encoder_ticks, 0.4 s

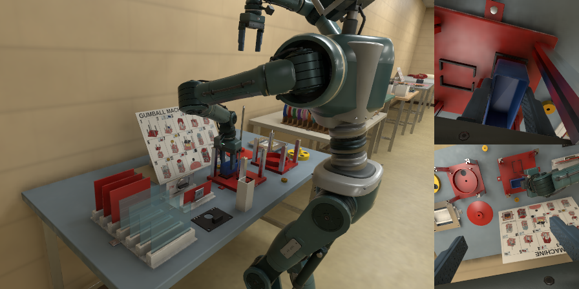R joints 135 23 -103 88 -50 98 -117, 409 -78 1254, 0 0 -100, 0 100 0, 110. L joints 72 20 -107 92 72 -61 -12, 401 19 785, -1 -13 -99, 100 0 0, 39. Torso joints 432. Base. Camera -232 909 1255, 58 -74 -33, -77 -63 6
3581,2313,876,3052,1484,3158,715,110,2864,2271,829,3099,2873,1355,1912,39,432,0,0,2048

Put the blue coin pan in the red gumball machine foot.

3581,2313,876,3051,1484,3159,715,110,2847,2264,823,3078,2861,1370,1906,1,432,0,0,2048
